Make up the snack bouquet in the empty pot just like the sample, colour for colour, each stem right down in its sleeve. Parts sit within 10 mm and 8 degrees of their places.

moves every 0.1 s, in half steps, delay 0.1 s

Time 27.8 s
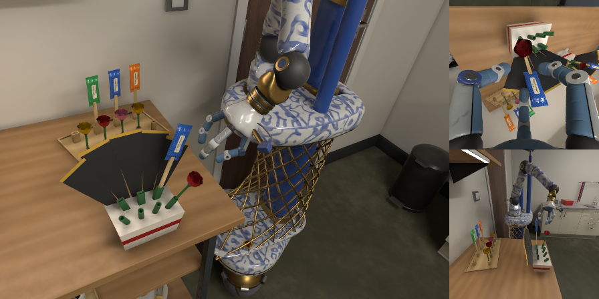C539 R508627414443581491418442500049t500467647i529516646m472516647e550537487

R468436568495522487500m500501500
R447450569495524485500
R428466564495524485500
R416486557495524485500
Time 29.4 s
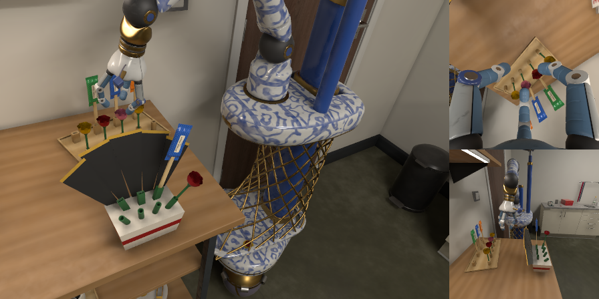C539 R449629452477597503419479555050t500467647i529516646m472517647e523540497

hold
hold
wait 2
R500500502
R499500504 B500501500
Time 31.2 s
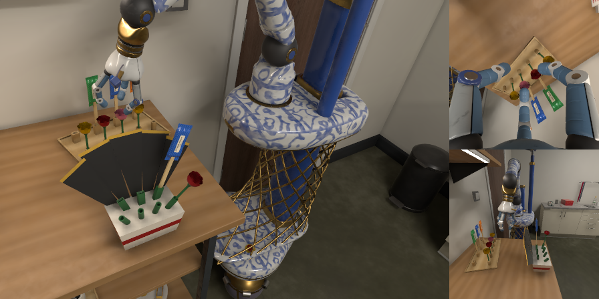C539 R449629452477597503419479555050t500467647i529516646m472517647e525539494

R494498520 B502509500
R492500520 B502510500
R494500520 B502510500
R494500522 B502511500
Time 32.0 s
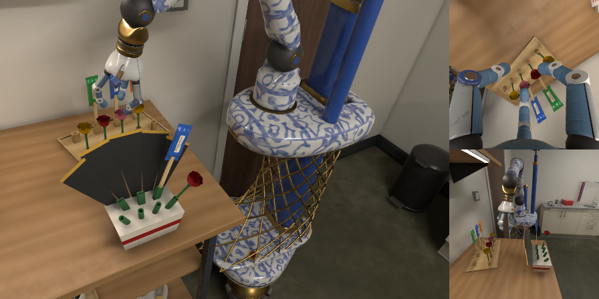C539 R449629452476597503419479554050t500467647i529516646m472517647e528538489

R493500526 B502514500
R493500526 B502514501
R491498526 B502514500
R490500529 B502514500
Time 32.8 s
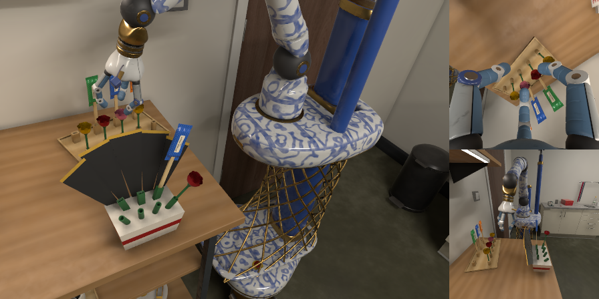C539 R449629452477597503419479554050t500467647i529516646m472517647e531537482

R489498533 B503516500
R489498533 B503516500
R490500531 B503517500
R491500533 B503517500
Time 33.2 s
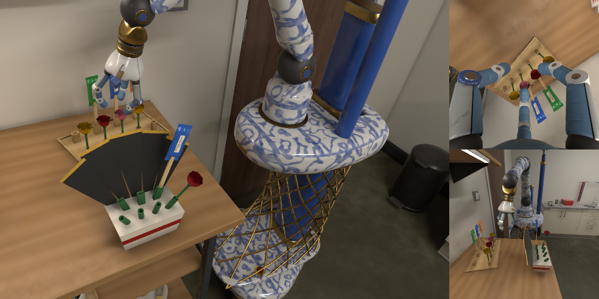C539 R449629452477597503419479554050t500467647i529516646m472517647e533536478

R491498533 B503517500
R489500533 B503517501
R489500533 B503518501
R491500533 B503518500
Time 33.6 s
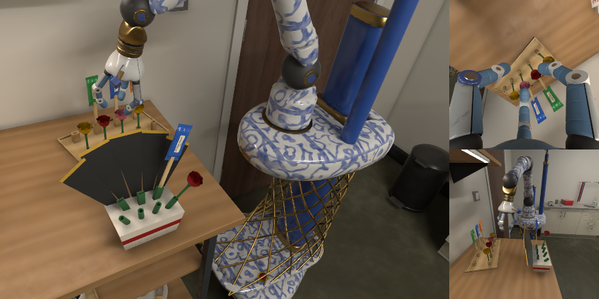C539 R449629452477597503419479554050t500467647i529516646m472517647e534536473

R489500533 B503518500
R489500535 B502518500
R489500535 B503518500
R489498533 B503518500
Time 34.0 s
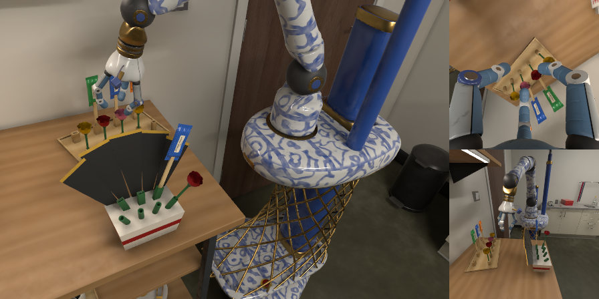C539 R449629452477597503419479554050t500467647i529516646m472517647e536536468

R489500533 B503517500
R489500533 B503517500
R489498535 B503518500
R489500533 B503518500
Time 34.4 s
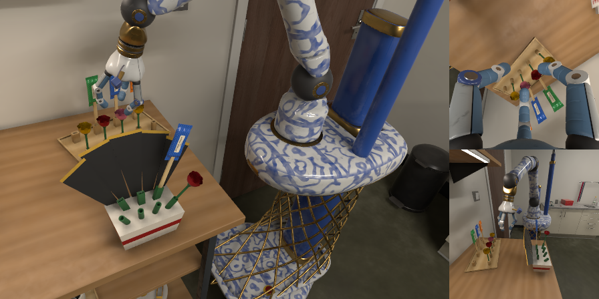C539 R449629452477597503419479554050t500467647i529516646m472517647e537536463

R490500531 B503517500
R489500535 B503517500
R489500533 B503517500
R490500531 B503517500
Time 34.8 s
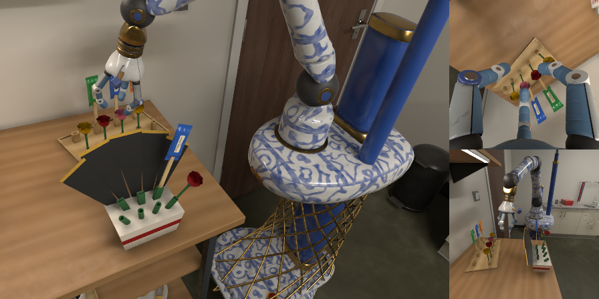C539 R449629452477597503419479554050t500467647i529516646m472517647e538537458

R490500531 B503517500
R491500533 B502517500
R490498531 B502516500
R490498531 B503516500
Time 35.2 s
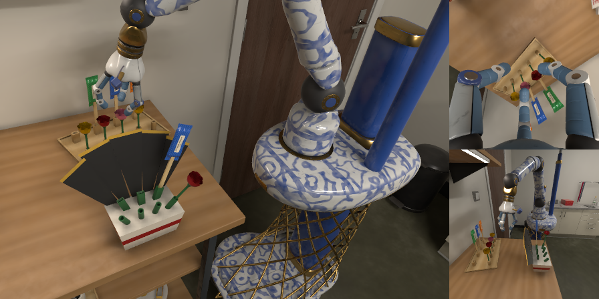C539 R449629451477597503419479554050t500467647i529516646m472517647e539537453

R490500531 B503516500
R490500529 B503516500
R492498528 B502515501
R492500528 B502514501
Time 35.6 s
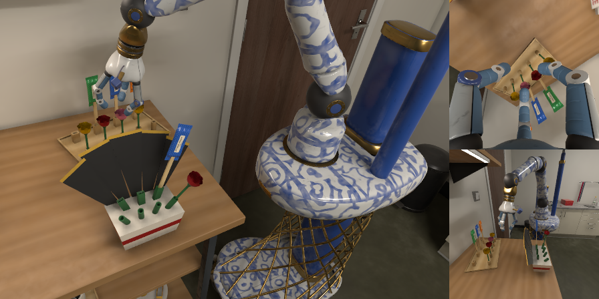C539 R449629451477597503419479554050t500467647i529516646m472517647e539538447

R492502528 B502514500
R491500526 B503514500
R491498524 B502514500
R493498524 B502513500
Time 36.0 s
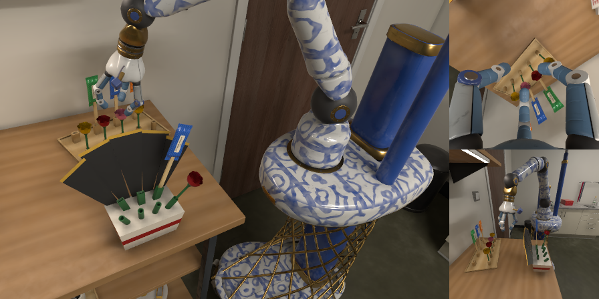C539 R449629451477597503419479554050t500467647i529516646m472517647e539539444

R493500526 B502512500
R493500524 B502512500
R492500520 B502511500
R494500520 B502511500
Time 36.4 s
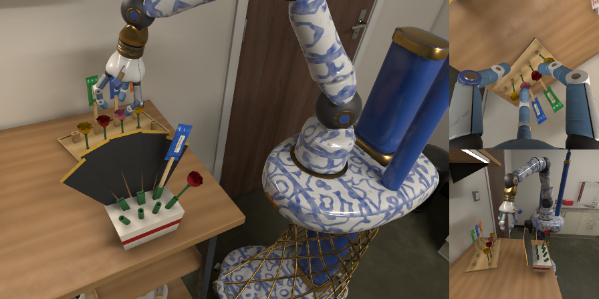C539 R450629451477597503419479554050t500467647i529516646m472517647e540540441

R494500520 B502510500
R494500520 B502510500
R494498518 B502510500
R494500518 B501509500
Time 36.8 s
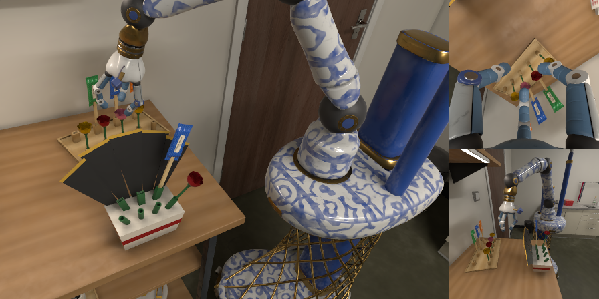C539 R449629451477597503419479554050t500467647i529516646m472517647e540541438

R495500515 B501508500
R495500515 B501507500
R496500511 B501507500
R496500511 B501507500
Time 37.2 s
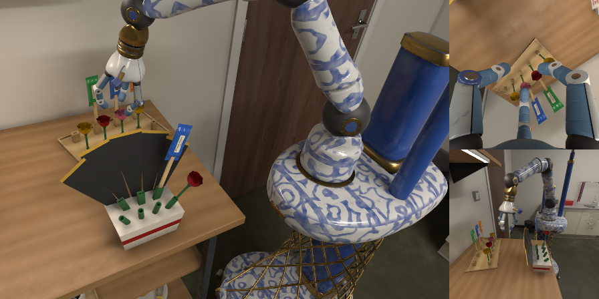C539 R450629451477597503419479554050t500467647i529516646m472517647e540542436

R496498511 B501506500
R496500511 B501505500
R498500509 B501504500
R499500506 B501504500
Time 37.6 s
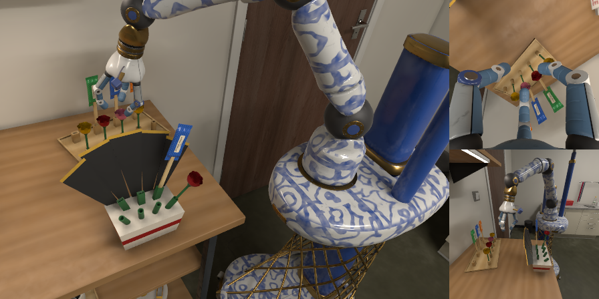C539 R450629451477597503419479554050t500467647i529516646m472517647e540542435

R499500504 B501503500
R497500505 B500503500
hold
R500498502
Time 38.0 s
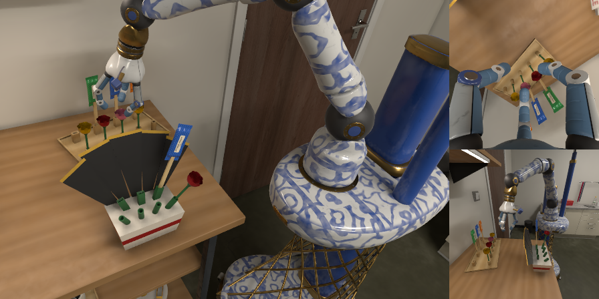C539 R450629451477597503419479554050t500467647i529516646m472517647e540543434

R498498509
R496500519 B502501500
R502500518 B504502500
R507500515 B507503500
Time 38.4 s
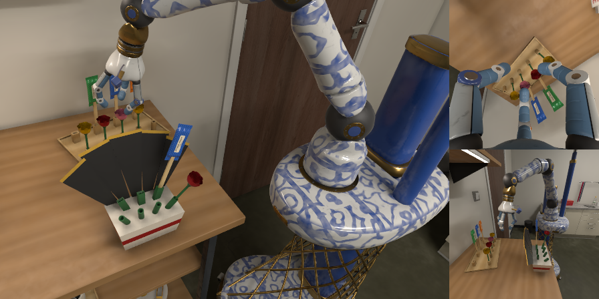C539 R449629453477597503419479554050t500467647i529516646m472517647e539543434

R513500514 B509504500
R516500519 B511504500
R517500521 B513505500
R519500523500502500500 B514505500
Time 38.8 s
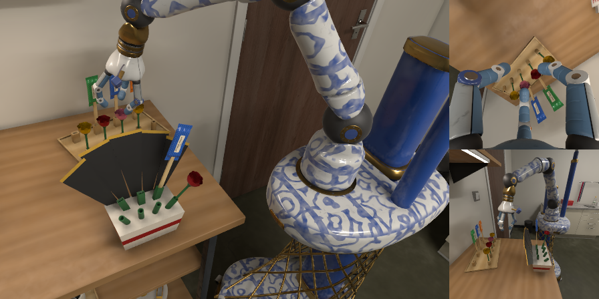C539 R449629453476597503419479554050t500467647i529516646m472517647e538542433

R517500521 B513506500
R519498521 B512505500
R516498519 B511505500
R513500514 B510504500
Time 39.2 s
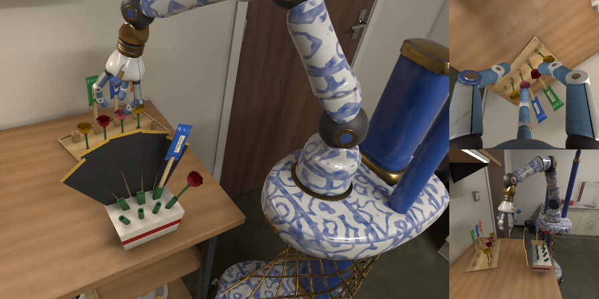C539 R449629453476597503419479555050t500467647i529516646m472517647e537541429

R508500510 B507503500
R506498507 B504501500
hold
hold
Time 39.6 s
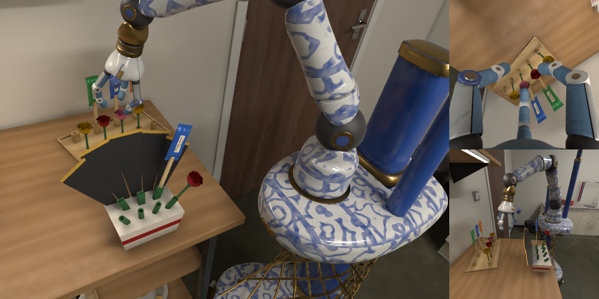C539 R449629453476597503419479555050t500467647i529516646m472517647e536540428

hold
R483508506500502498500
R463518516499504496500
R438530526499510494500
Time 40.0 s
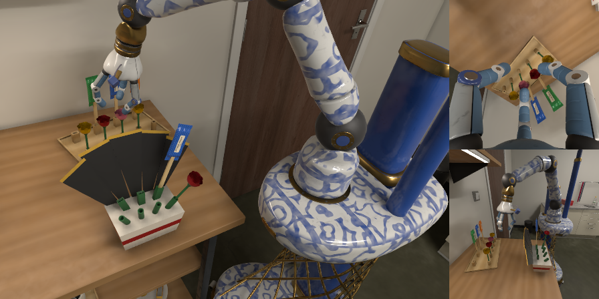C539 R445631454478598503420480556050t500467647i529516646m472517647e531543429

R425536530498514492500
R421544531498516490500
R425552530498516490500
R436558526496514491500
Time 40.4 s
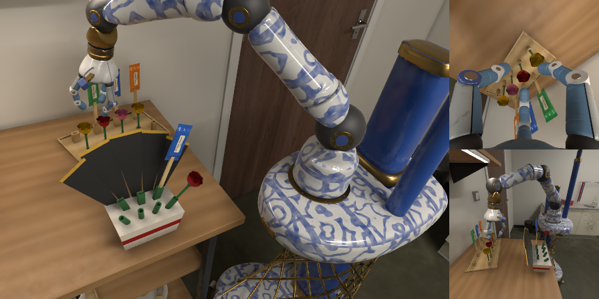C539 R431638460485599503424487564050t500467647i529516646m472517647e518556432

R449560519496512493500
R468552513499508496500
R485538505500504500500
R494518501500502502500
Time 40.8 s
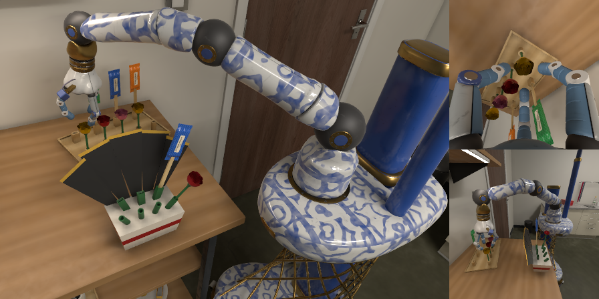C539 R422651464491600502429492570050t500467647i529516646m472517647e505579437

hold
hold
hold
hold
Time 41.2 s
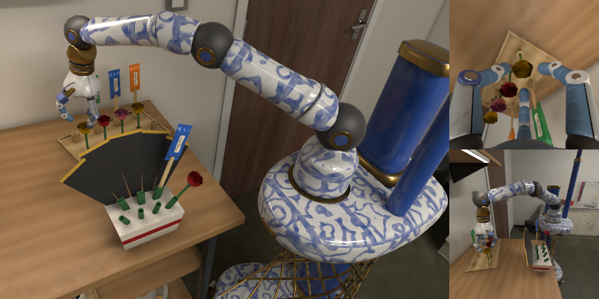C539 R422652464490599502430491570050t500467647i529516646m472517647e504579437

R502514500
R504530499502502500500t500503500i498499501m503498500
R502532498t500503499i498499500m503497499
R502524498t500507498i494497498m508495497
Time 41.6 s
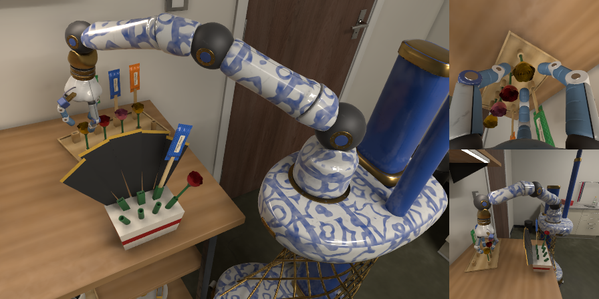C539 R422656464490599503430491571047t500469647i528516647m473516647e504579437

R500512500t500501500i499500500m501499500
Rt500503499i496498499m504498499
Rt500498501i501500501m497501501
Rt500502501i499499501m501499501
